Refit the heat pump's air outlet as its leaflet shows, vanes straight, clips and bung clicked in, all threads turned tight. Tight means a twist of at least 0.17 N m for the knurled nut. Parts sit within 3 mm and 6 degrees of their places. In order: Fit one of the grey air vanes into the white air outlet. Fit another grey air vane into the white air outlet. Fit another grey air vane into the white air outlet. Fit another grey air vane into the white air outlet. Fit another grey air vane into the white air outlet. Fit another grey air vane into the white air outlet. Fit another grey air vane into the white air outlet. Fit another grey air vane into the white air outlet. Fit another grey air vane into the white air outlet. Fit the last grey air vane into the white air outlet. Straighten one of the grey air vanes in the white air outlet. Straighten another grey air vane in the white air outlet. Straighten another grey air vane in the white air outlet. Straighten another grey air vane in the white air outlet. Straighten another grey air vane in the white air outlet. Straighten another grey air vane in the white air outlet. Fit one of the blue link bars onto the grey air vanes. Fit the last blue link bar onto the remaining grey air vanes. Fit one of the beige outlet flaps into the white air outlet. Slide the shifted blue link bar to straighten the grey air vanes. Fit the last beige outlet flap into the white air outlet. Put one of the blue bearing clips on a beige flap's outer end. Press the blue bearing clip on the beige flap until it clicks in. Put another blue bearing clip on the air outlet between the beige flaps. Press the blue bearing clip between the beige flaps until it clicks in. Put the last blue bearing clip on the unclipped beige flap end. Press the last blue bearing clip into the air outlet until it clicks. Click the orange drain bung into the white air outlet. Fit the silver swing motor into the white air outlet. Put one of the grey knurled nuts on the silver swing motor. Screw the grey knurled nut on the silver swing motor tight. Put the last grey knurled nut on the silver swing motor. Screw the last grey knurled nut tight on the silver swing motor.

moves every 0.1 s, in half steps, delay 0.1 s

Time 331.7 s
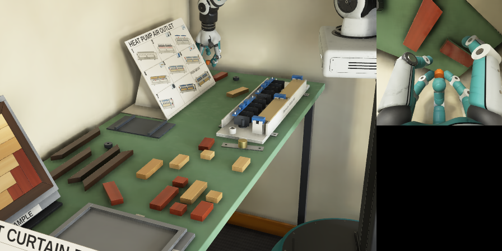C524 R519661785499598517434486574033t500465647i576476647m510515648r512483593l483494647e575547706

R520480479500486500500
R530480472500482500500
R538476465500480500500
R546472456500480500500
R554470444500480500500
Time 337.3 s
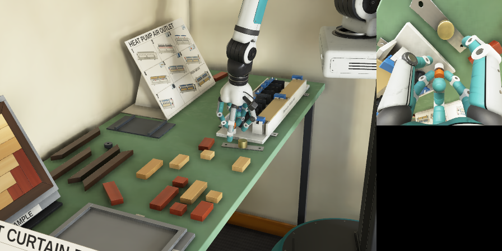C524 R533664617493598516414486549033t500465647i576476647m510515648r512483593l484495647e573508621

R502506503i497501500l505503497
R503496501l507505496
R503496501i497501500m495496497l506504497
Ri497501500
hold
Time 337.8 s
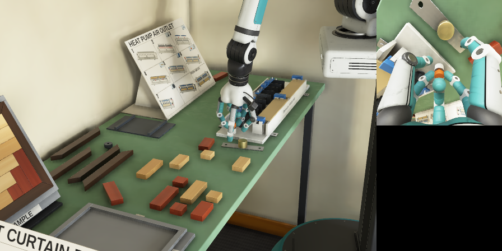C524 R533664617493598516414486549033t500465647i573477647m510515647r512483593l483495647e573507621

Ri497501500
Ri497501500
R502498503
R502498503494500497500
R500496504488500495500
R500496504485500494500
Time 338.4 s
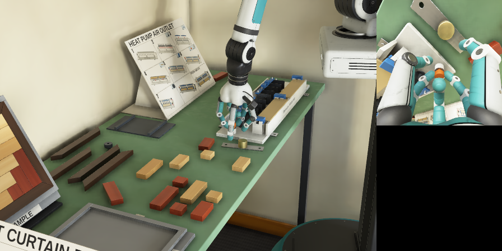C524 R533663617495599512414490549033t500465647i569478647m510515647r512483593l483495647e573507623

R500498504485500494500
R500500504487500493500
R500500504491500496500
R501502502
R503504501497500499500
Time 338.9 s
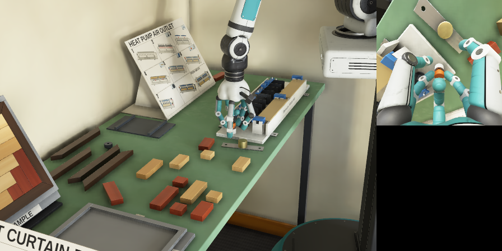C524 R533664618499600503413498550033t500465647i569478647m510515647r512483593l483495647e572507626

R503506501
R501506502
R503508501
Rl505503498
R501496502
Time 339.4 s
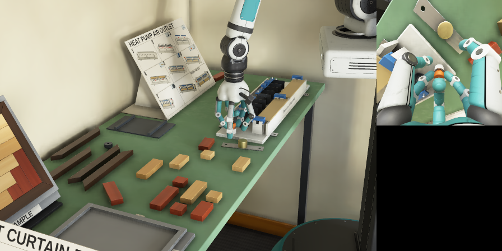C524 R533664618499600502413498550033t500465647i569478647m509515647r512483593l483494647e571508627

R503496501
Rl506504497
R503500501
hold
hold
R503500501503500501500
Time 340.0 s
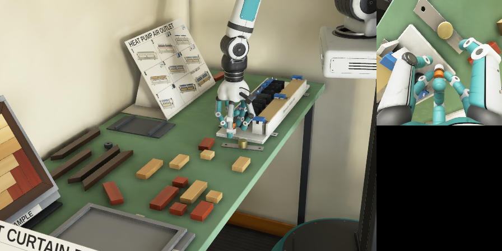C524 R533664618499600502413499550033t500465647i569478647m509515647r512483593l483494648e572507627

R504500500508500502500
R503500498512500505500
R505500497513500507500
R505502497513500507500
R503502498513500507500
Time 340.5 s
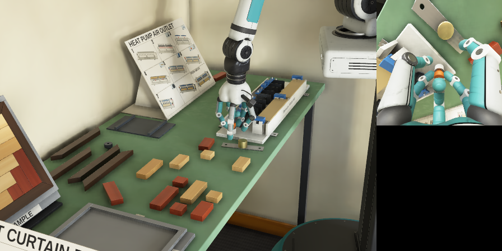C524 R533664617495599511414490549033t500465647i569478647m509515647r512483593l483495648e573508623

R503502498510500506500
hold
R503502501
R501504502
hold
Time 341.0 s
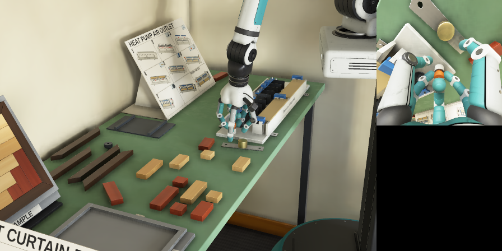C524 R533664617493598516414486549033t500465647i569478647m509515647r512483593l483495647e573508620

hold
Rm500501500l499500500
Rm502503500l496499500
hold
Rm502503500l496499500
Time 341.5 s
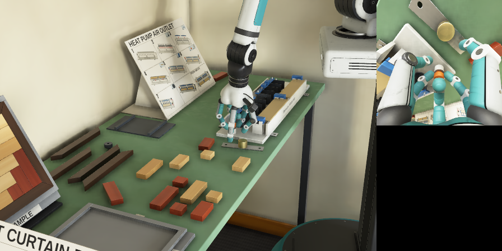C524 R533665617493598516414486549035t500465647i569478647m511517647r512483593l480494647e572508620

Rm503503500l496499500
Rl496499500
Rm503503500
hold
hold
R503492501t500504500i498501500m504504500r482525543l495498499
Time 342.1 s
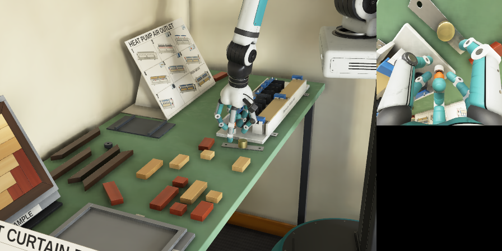C524 R533665617493598516414486549038t500465647i569478647m515521647r512483593l475492647e572508620

R503484501i495502499r470542553
R502476503499500498500i492503500
R500470504494498497500i490503500
R500470509487494493500i489503500
R498470513483492491500i489503500
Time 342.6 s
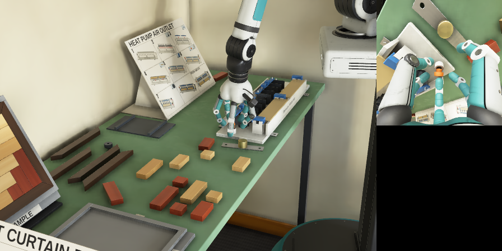C524 R533660617494599513413489548044t500469647i560481647m518525647r484523646l471491646e576504624

R498478513483492491500i489503500
R498486508484492493500i489504500
R500494504i489504500
Ri489504500
R501498502498500501500i489504500
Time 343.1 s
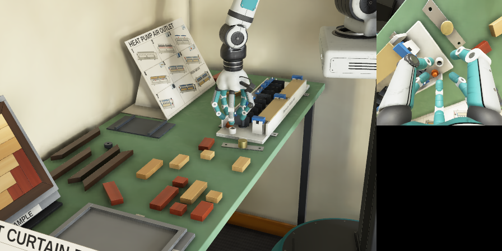C524 R532656619500600501410500544046t500469647i544486647m518525647r482525646l471490646e577502629

Ri488504500
hold
hold
R503498501
hold
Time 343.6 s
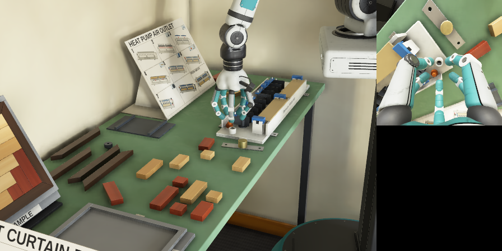C524 R532656619500600500410500544046t500469647i530491647m518525647r482525646l471490646e577502629

Ri499500500
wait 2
R503490501
R503480501
R501464502
R501452502
R501460502
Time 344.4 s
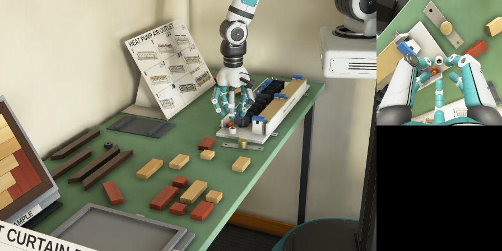C524 R532651619500600500410500544046t500469647i529491647m518525647r482525646l471490646e583498631

R503480501
R501494502
hold
hold
hold
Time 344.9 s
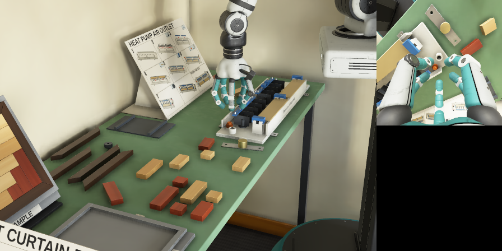C524 R532647619500600500410500544046t500469647i529491647m518525647r482525646l471490646e585497631

Rt500479500i512496500m495493500r505493501l508503500
R503498501t500474501r508489497
Rt500474500i513496500r511485491l507502500
Rt500480499i514495500r511485491
Ri514495500r510486490
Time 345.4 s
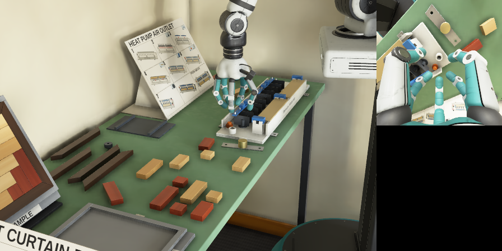C524 R532647619500600500410500544049t500442648i542487647m514519647r491513641l478493647e585497631

Rr509487488
Rr509488488
Rr508489487
Rr507490486
Rr507490485
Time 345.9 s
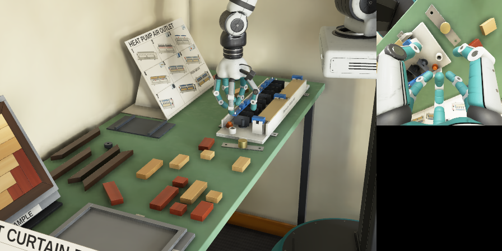C524 R532647619500600500410500544049t500433647i554482647m513518647r504494625l479493647e585497631

Rr506491485
Rr505493484
Rr503495487
R502498503500506500500r502498490
R500498504499514498500r501499492
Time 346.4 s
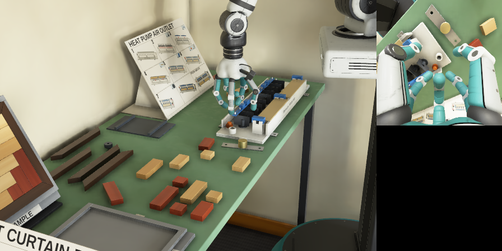C524 R532647619500600500410500544058t500433647i554482647m513518647r512483602l479493647e585497631

R498498508501534497500r500500493
R498498513502558495500r500500494
R495498516501576493500
R494498517502588495500
R492498518505592493500
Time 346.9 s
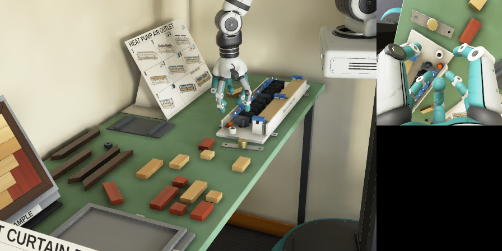C524 R530647622505600500449503586058t500432647i554482647m513518647r513483593l479493647e582498633

R495500519507594492500
R493498520507594492500
R493498520508594493500
R492498518509594492500
R494498517509592492500
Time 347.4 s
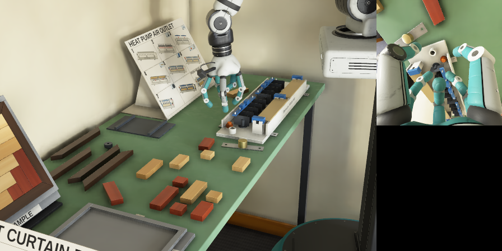C524 R528647627511599499525498597058t500432647i554482647m513518647r513483593l479493647e579500634

R494498517512588493500
R496502518512582493500
R496512514510564494500
R496522509507544496500
R500524504503522498500
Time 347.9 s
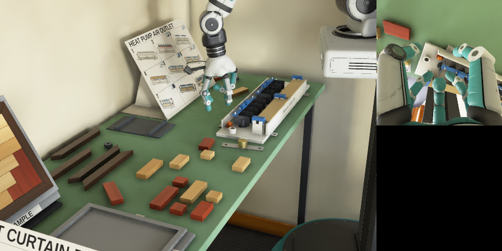C524 R527649631517598498584486553058t500432647i554482647m513518647r513483593l479493647e574504637

R502518503
R504510503
R501502502500500500500
hold
hold
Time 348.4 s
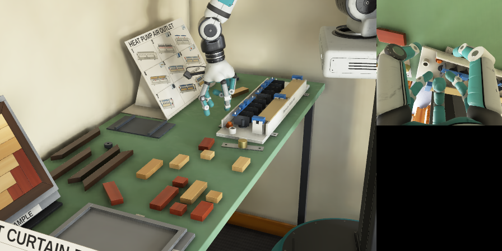C524 R526652631518598498585485550058t500432647i554482647m513518647r513483593l479493647e572506637

R504506503
R505514502
R507522501
R507530501
R507534501
